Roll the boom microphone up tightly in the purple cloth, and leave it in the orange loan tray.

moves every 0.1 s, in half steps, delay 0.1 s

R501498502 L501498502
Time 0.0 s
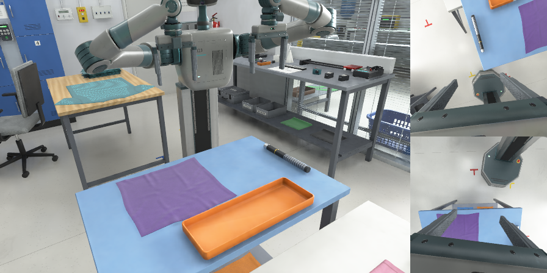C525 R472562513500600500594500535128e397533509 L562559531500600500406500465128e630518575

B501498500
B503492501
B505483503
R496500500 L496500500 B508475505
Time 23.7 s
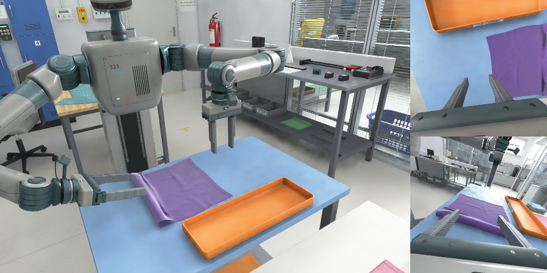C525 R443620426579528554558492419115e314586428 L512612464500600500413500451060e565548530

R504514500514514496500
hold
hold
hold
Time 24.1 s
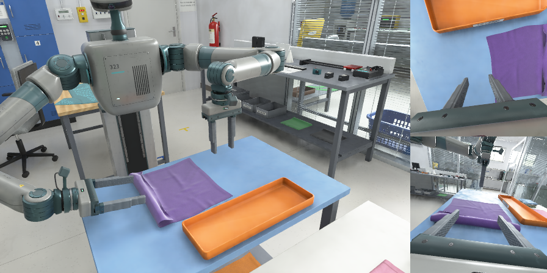C525 R444623426586519548549500413115e312591432 L512612464500600500413500451060e565548530

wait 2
R502498504 L499498503
hold
R502498506
R502496504
hold
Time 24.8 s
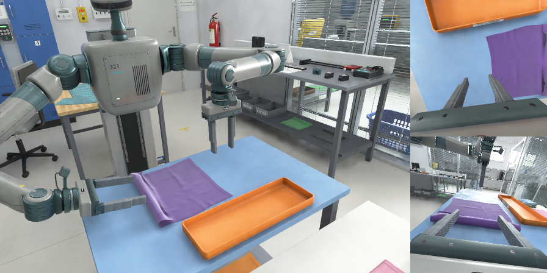C525 R444623426586519548548500413115e312591432 L512612464500600500413500451060e565548530

R501498502
hold
R503500503
R518504512
R535510522
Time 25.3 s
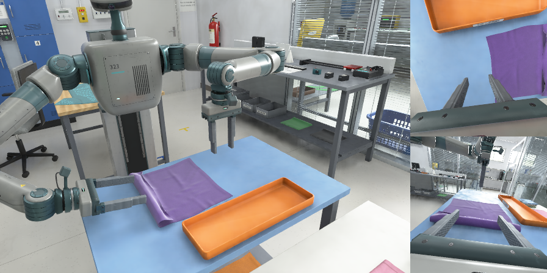C525 R444623427586519548548500413115e312591432 L512612464500600500413500451060e565548530

R545514529
R542514528
R529516518 L499498503
R515516511
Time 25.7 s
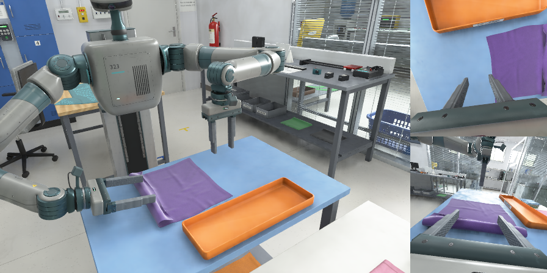C525 R452626431586519548549500413115e317594431 L512612464500600500413500451060e565548530

R523514514
R541510526
R575514544499500503500e558516482
R599518560497500503500
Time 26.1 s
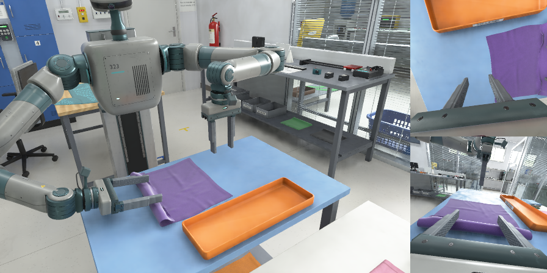C525 R458628434586519548549500413115e322597430 L512612464500600500413500451060e565548530

R616520570496500506500
R623524574
R624526573498500505500
R622526572498500505500
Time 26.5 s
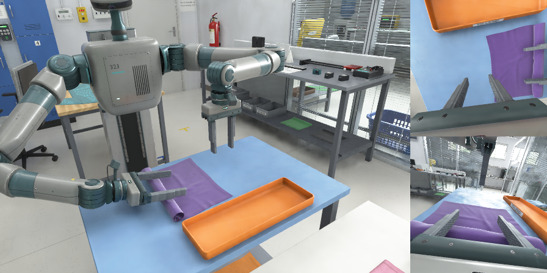C525 R475630443585522548549500413115e333599427 L512612464500600500413500451060e565548530

R604524562e601512488
R582516550
R553498534
R527480519
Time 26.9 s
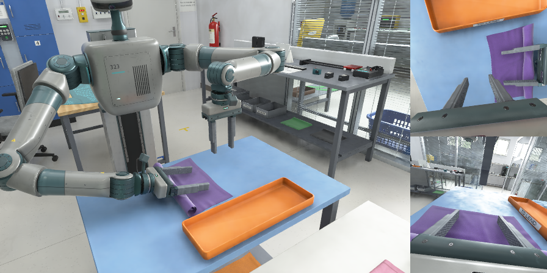C525 R492632453585525547549500413115e350599423 L512612464500600500413500451060e565548530

R499472503
R475472491
R447474472502500495500
R427474461502500495500
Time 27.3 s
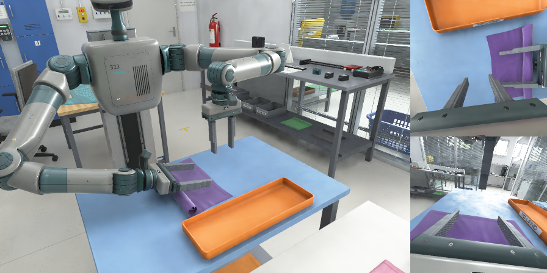C525 R492629453585524547549500413115e352598422 L512612464500600500413500451060e565548530

R413474454504500494500
R413474452502500495500
R422478459502500495500
R441482468
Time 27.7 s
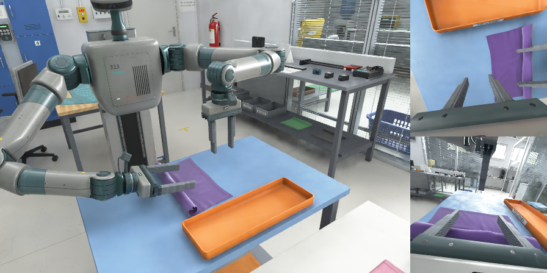C525 R478625445586521547548500412115e339598425 L512612464500600500413500451060e565548530

R462490481
Re490496502
hold
hold
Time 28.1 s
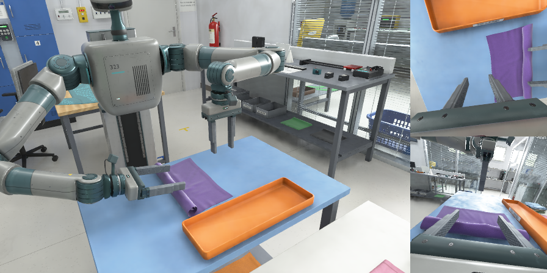C525 R472624442586520547548500413115e331597426 L512612464500600500413500451060e565548530

hold
hold
R496512500
R494524500
R510526509
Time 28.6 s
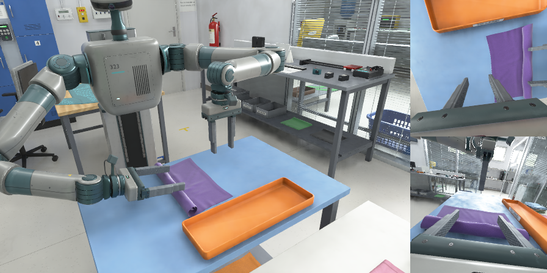C525 R471625442586520547548500413115e331598427 L512612464500600500413500451060e565548530

R536518524
R572512541499500503500
R598516558
R616518568497500503500e613504480
